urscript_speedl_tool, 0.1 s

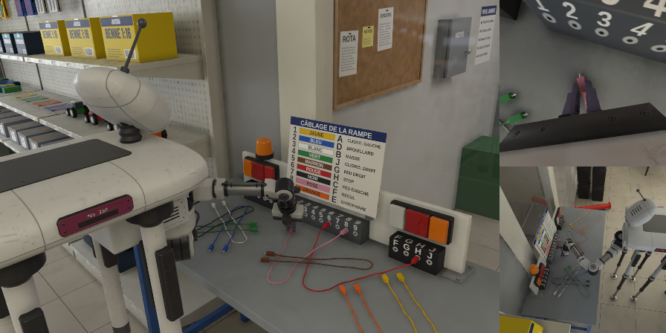R 111 785 1407, 12 91 40, 96 1 -29, 12. Base. Camera 800, -2 35 94, 100 6 0

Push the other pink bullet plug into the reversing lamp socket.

speedl(in_tool([0.079, -0.009, -0.150, 0.00, 0.00, 0.00]), a=5)
rq_move(255)
set_base([0.000, 0.000, 0.00])
